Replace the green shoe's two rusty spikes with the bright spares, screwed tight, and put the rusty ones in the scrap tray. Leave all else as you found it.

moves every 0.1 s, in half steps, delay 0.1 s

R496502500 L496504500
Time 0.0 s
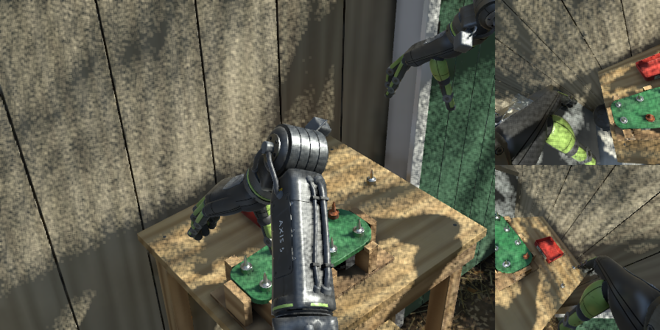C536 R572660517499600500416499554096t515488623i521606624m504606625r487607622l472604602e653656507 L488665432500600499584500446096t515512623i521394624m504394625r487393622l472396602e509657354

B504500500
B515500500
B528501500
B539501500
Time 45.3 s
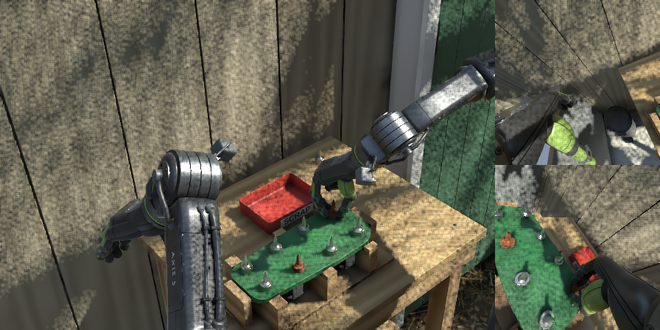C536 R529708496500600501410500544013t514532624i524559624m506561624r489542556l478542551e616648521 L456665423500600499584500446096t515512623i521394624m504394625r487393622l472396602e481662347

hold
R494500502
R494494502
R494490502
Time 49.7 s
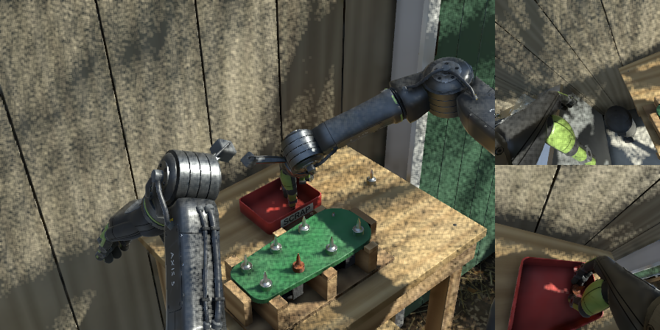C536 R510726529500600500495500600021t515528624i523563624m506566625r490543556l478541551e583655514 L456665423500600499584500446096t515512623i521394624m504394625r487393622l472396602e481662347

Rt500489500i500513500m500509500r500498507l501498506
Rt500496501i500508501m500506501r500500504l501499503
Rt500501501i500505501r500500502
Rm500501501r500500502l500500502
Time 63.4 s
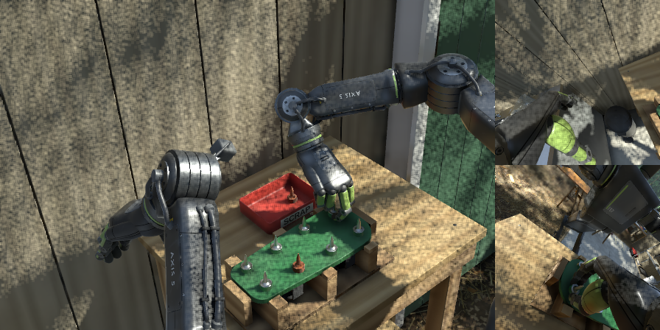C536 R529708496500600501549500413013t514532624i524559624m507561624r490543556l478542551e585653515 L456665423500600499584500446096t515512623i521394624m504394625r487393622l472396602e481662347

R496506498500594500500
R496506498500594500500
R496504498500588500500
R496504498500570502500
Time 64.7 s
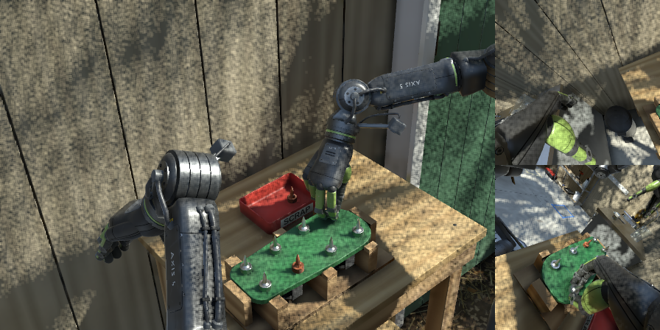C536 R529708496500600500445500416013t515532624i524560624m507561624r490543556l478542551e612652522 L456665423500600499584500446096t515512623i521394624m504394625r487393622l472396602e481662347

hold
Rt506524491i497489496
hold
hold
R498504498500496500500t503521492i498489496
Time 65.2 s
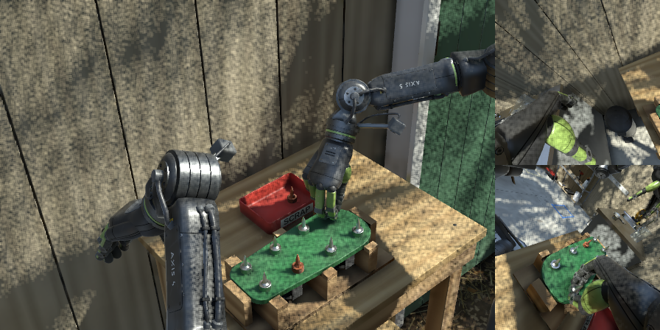C536 R529708496500600500445500416013t517532624i523561625m506561624r490543556l478542551e612652522 L456665423500600499584500446096t515512623i521394624m504394625r487393622l472396602e481662347

R498504498500490500500t501510497i499495498m500497498
R498504498500476500500t499499500i501500500m500501500
R498504500500458500500t499497500i500502500m500503500
R498502500500430500500t499496500i500504500m500505500
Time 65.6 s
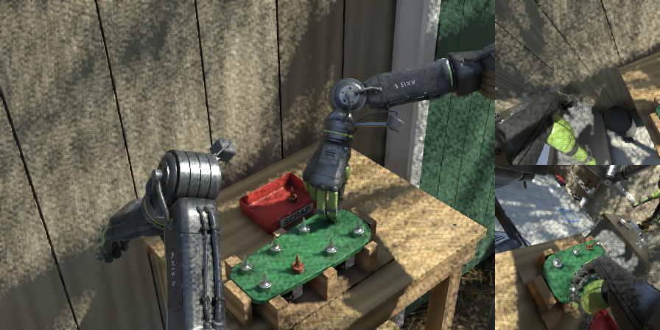C536 R529708496500600500457500410016t517531624i524562625m506561624r490543556l478542551e610652522 L456665423500600499584500446096t515512623i521394624m504394625r487393622l472396602e481662347

R498502500500406500500t499493500i500507500m500508500r500499502l500499501
R498500500500396500500t499494500i500506500m500507500r500498506l501498505
R498500500500396500500m500504501r500499505l501498504
R498500500500396500500r500499503l501498506e423494468
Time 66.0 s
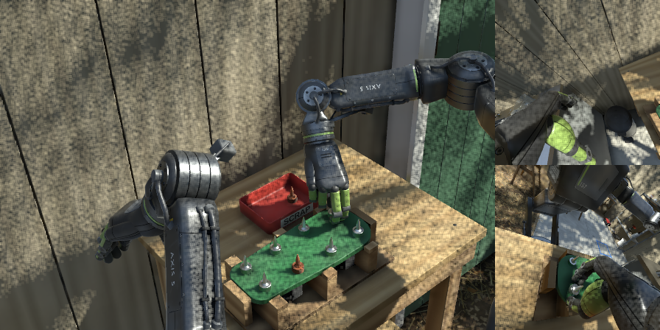C536 R529708496500600500516500401028t516525624i524568625m506569624r490542558l478541552e594654519 L456665423500600499584500446096t515512623i521394624m504394625r487393622l472396602e481662347

R496502502500396500500r500500502
R496502502502396500500r500500502l501500504e441462461
R496502500502396500500r500500502l501500502e451436455
R498498500500396500500r500500502e467442461
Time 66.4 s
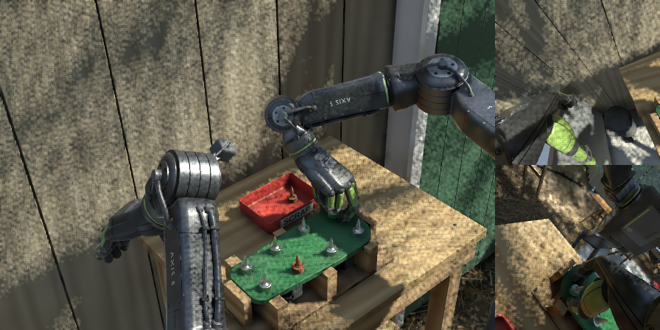C536 R529708496499600499581500442031t516523624i523570625m506570625r490541563l478539558e578651511 L456665423500600499584500446096t515512623i521394624m504394625r487393622l472396602e481662347

R498502500500396500500r500500502l500500501e481452470
R498504502500396500500
R496502502500396500500
R496502500500396500500r500499501e520474502
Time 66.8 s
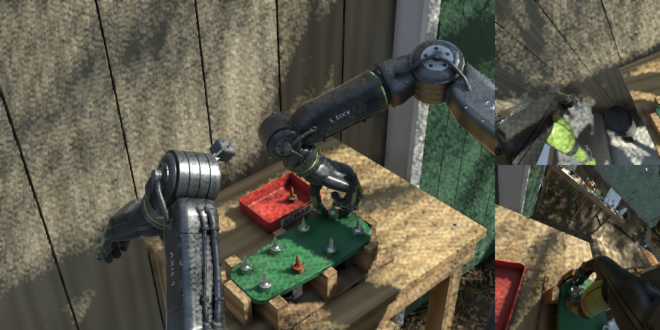C536 R529708496500600500596500527031t516523624i523570625m506570625r490541565l479539560e573641504 L456665423500600499584500446096t515512623i521394624m504394625r487393622l472396602e481662347

R496502500500396500500
R496504500500396500500
R496504500500396500500e550478521
R496504500498398500500
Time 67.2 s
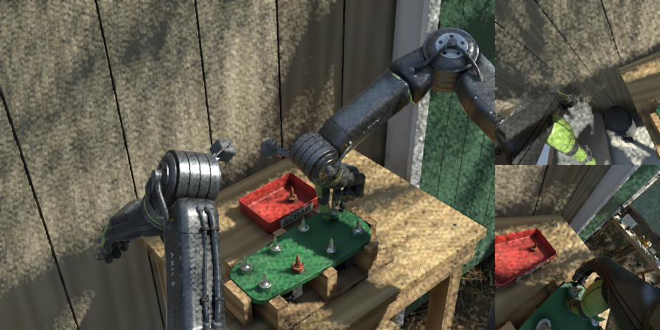C536 R529708496500600500548500588031t516523624i523570625m506570625r490540566l479539560e578636505 L456665423500600499584500446096t515512623i521394624m504394625r487393622l472396602e481662347

R496504498498398500500e573502540
R496504498500396500500
R496504498500396500500
R496504498500398500500
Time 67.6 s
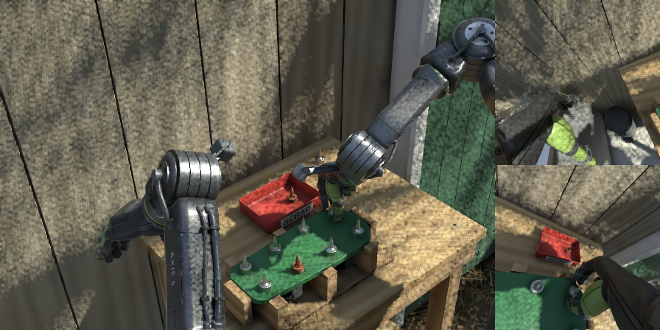C536 R529708496500600500471500596031t516523624i523570625m506570625r490540566l479539560e592635512 L456665423500600499584500446096t515512623i521394624m504394625r487393622l472396602e481662347

R496504498500400500500
R496506498500418500500e586526522
R496504500498438500500
R496502500498462500500
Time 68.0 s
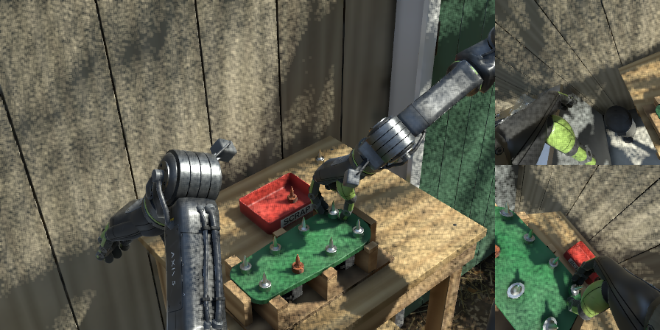C536 R529708496500600500417500556031t516523624i523570625m506570625r490540566l479539560e611641519 L456665423500600499584500446096t515512623i521394624m504394625r487393622l472396602e481662347

R498502500500482502500
R498504500500494500500
hold
hold
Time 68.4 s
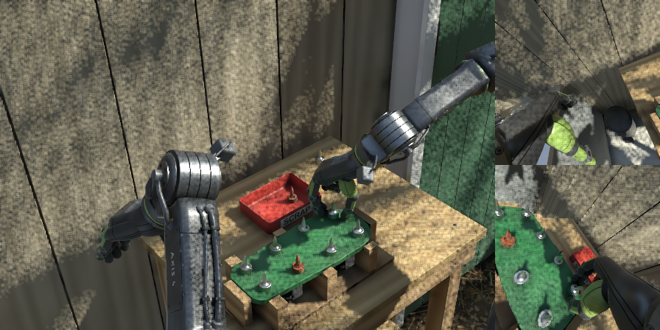C536 R529708496500600500410500544031t516523624i523570625m506570625r490540566l479539560e616643520 L456665423500600499584500446096t515512623i521394624m504394625r487393622l472396602e481662347

R496502500500500500500
hold
Rt499504500i500495500m500494500
R496504500500502500500t499510500i500489500m500489500
Rt499510500m500493500
R496502500500504500500t500505501i500496500m500495500
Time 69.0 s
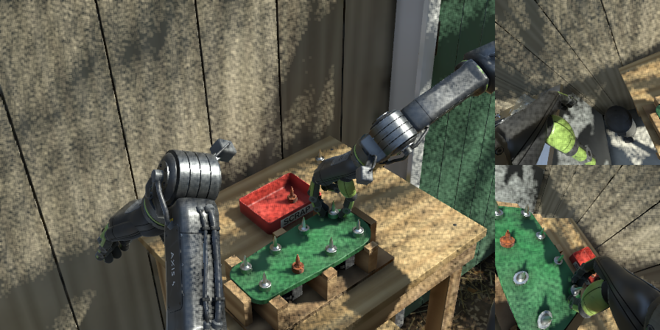C536 R529708496500600500411500545019t515528624i524563625m506563625r490540566l479539560e616643520 L456665423500600499584500446096t515512623i521394624m504394625r487393622l472396602e481662347

R496502500500506500500t501502499m500498499
R496502500500518500500t502512496i499495498m499493497r500500498l500500498
R498504500500534498500t503521492i498490496m499490495r500500497l501500497
R496504500500558498500t502520493
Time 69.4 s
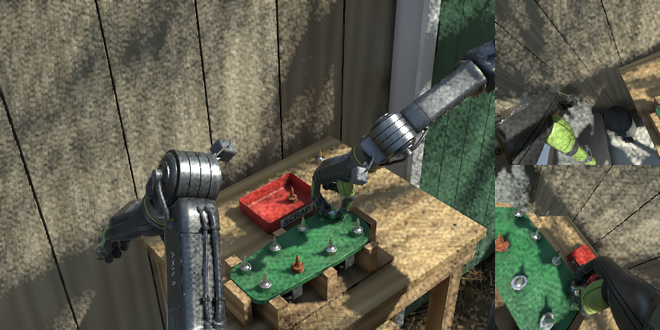C536 R529708496500600500414500551015t515530624i524561625m506560625r490540565l478539559e614642520 L456665423500600499584500446096t515512623i521394624m504394625r487393622l472396602e481662347

R496504500502580498500t502516494i499492497m500493497r500500497l501501497
R498502502502590500500t502517494r500500497
R498502502502592500500t502520493i499491497m500492497l500500498
R498504502502592498500t503522492i498490497m500491496r500500497l500500498
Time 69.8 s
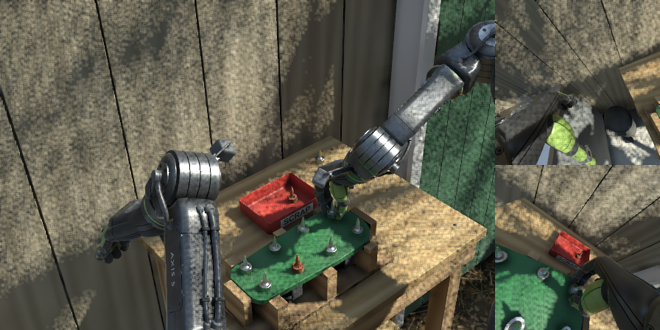C536 R529708496500600500452500588013t515531623i524560624m506559624r490540561l479540556e600639516 L456665423500600499584500446096t515512623i521394624m504394625r487393622l472396602e481662347

R498504502500590498500l500500498
R498504502500592498500i498491497r500501497l500501498
R498504502500592498500l500501498
R498504502500592498500
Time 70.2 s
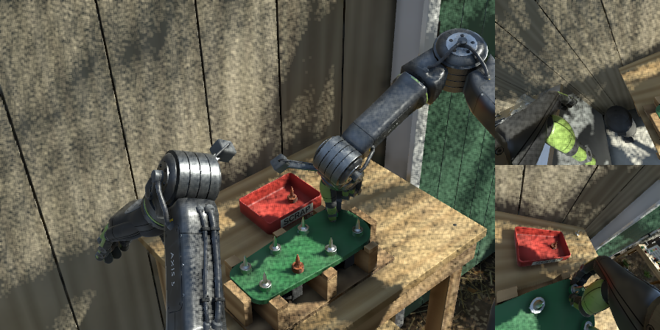C536 R529709496500600500528500596013t514531624i524559625m507559624r490540558l478540553e584639510 L456665423500600499584500446096t515512623i521394624m504394625r487393622l472396602e481662347

R498504502500592498500
R498504500500592498500t504523492r500501499l500501499
R500504500500590498500
R500504500500590498500
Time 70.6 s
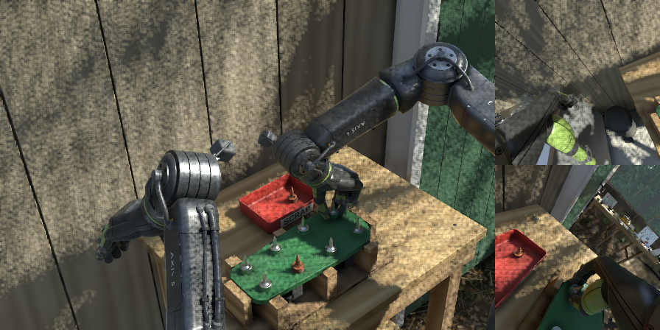C536 R529709496500600500583500556013t514531624i524559625m507559624r490541557l478541551e575643506 L456665423500600499584500446096t515512623i521394624m504394625r487393622l472396602e481662347

R498504500500592500500r499501499
R498504500500592500500
R498504500500590500500
R496504498500590500500
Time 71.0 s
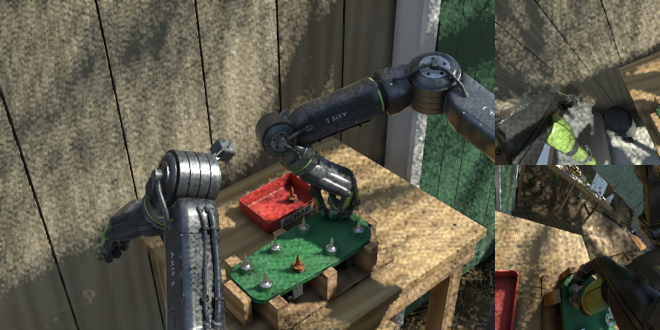C536 R529709496500600500599500490013t514531623i524560625m507560624r490542556l478542551e573648506 L456665423500600499584500446096t515512623i521394624m504394625r487393622l472396602e481662347

R496504498502590500500
R496504498500590500500
R498504498500590500500t505519493m499491496r500501500
R498504500500590498500t504517494i498492497m499492497
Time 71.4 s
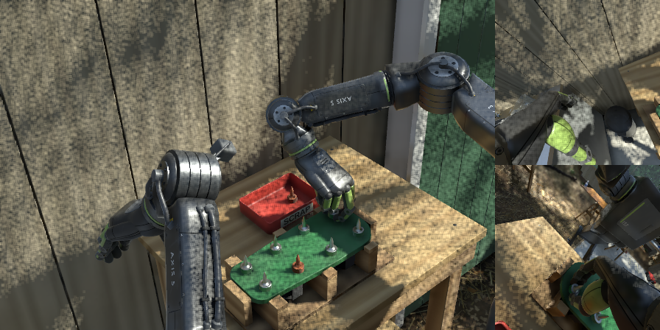C536 R529709495500600500570500429013t514532623i524560625m507560625r489542556l478542551e579650511 L456665423500600499584500446096t515512623i521394624m504394625r487393622l472396602e481662347

R496504500500590498500t504516495i498493497m499493497
R496504498500590500500t504518494i498491497m500492497
R498504498502590500500t504520493i498489496m500491496
R498504498502592500500t503521492
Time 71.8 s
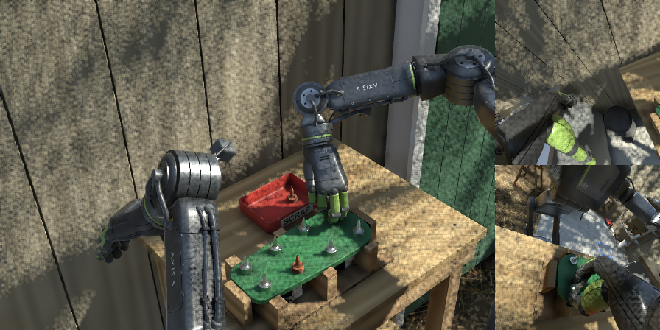C536 R529709495500600500518500402013t515532623i524561625m506560625r490543556l478542551e593651517 L456665423500600499584500446096t515512623i521394624m504394625r487393622l472396602e481662347

R496502500500588500500
R496502500498572500500
R496504498500552500500t502514495i499492497m499494497
R496502498500528500500t502514496m499494498
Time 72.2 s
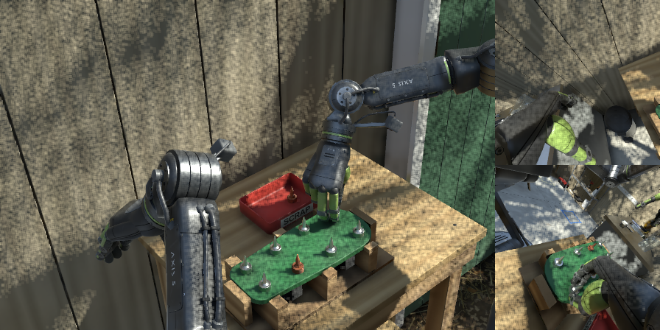C536 R529709495500600500452500412013t515532623i524560625m506560625r490543556l478542551e609650521 L456665423500600499584500446096t515512623i521394624m504394625r487393622l472396602e481662347

Rt503516495
Rt503517494m500494497
Rt503519494m500493497
Rt502515496i498493498m500494498
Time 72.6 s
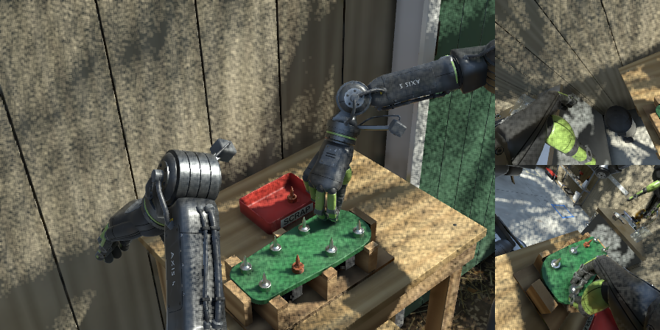C536 R529709495500600500445500416013t515531623i524560624m506559624r490543556l478542551e612649521 L456665423500600499584500446096t515512623i521394624m504394625r487393622l472396602e481662347

R496502498500496500500t501505499i499498500m500498500
R496502498500490500500t500499500i500501500m500501500
R496502500500476500500t500497500i501503500m500503500
R498502500500456500500t500496500i501505500m500505500
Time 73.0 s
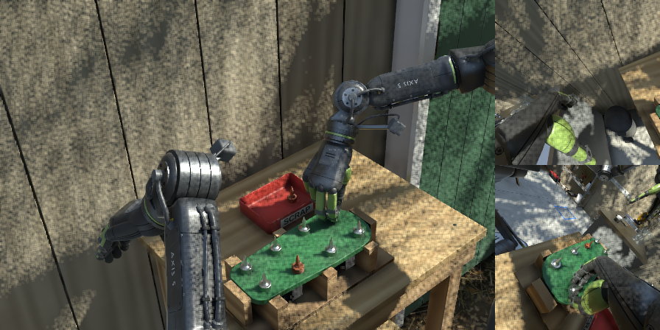C536 R529709495500600500450500413016t515529624i524561625m506560625r490543556l478542551e611649521 L456665423500600499584500446096t515512623i521394624m504394625r487393622l472396602e481662347

R498500500500430500500t500494500i500508500m500510500r500498503l501498502
R498500500500408500500t500496500m500508500r501497504l500499502
R498502500500398500500r500498506l501498505e414504478
R498502500500396500500
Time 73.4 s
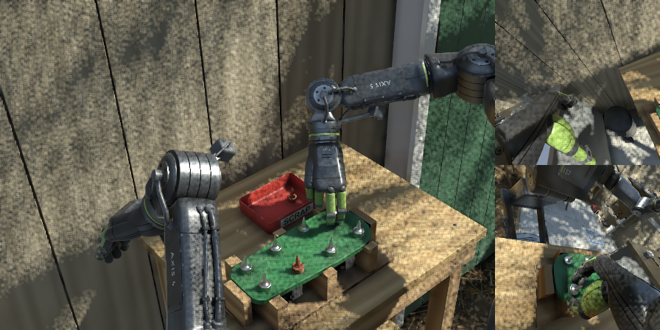C536 R529708495499600500506500400030t515524624i524569625m506569625r490540559l478540553e599651519 L456665423500600499584500446096t515512623i521394624m504394625r487393622l472396602e481662347

R498500500500396500500
R498502502500396498500r500500502l500500502
R498502502502396498500r500500502e443478463
R498502500502394500500r500500502l500500502e453452459
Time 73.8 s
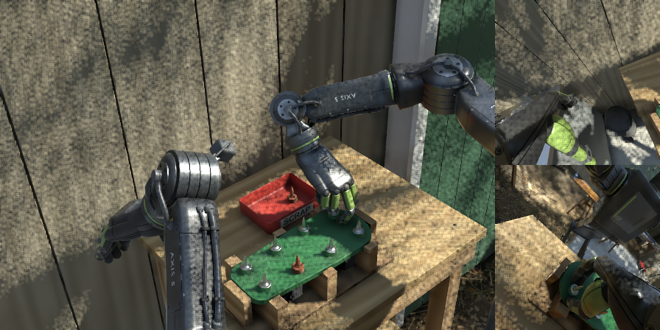C536 R529708495500600499575500434031t515524624i524570625m506570625r490540563l478539557e581652513 L456665423500600499584500446096t515512623i521394624m504394625r487393622l472396602e481662347

R498500500500396500500r500500502e469448463
R498500502500396500500r500500502l500500502e481452470
R496502502500396500500
R496502500500396500500l501500501e508470494
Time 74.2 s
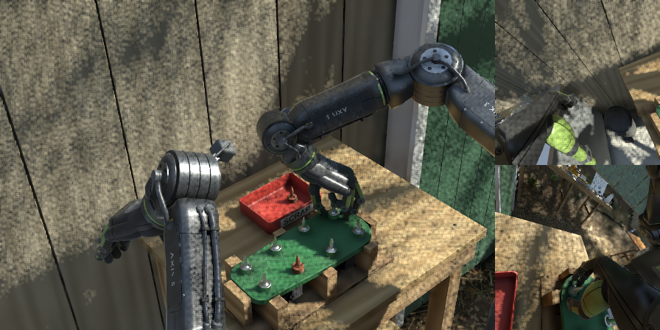C536 R529708496500600500600500498031t515524624i524570625m506570625r490540565l478539559e573642504 L456665423500600499584500446096t515512623i521394624m504394625r487393622l472396602e481662347

R496504500500396500500
R496502500500396500500
R496504500500398500500
R496502500500398500500e552476521
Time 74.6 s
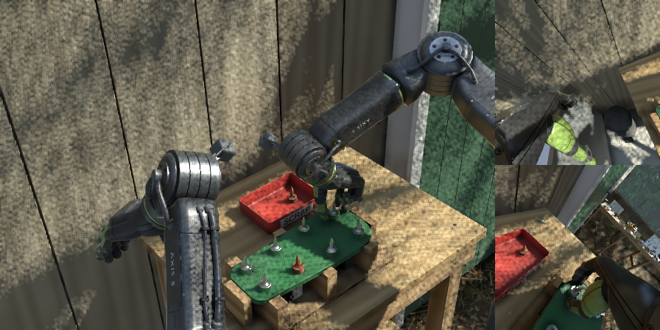C536 R529708496500600500571500570031t515524624i524570625m506570625r490540566l479539560e576637504 L456665423500600499584500446096t515512623i521394624m504394625r487393622l472396602e481662347

R498504500498396500500
R498504498498396500500
R496504498500396500500
R496504498500398500500
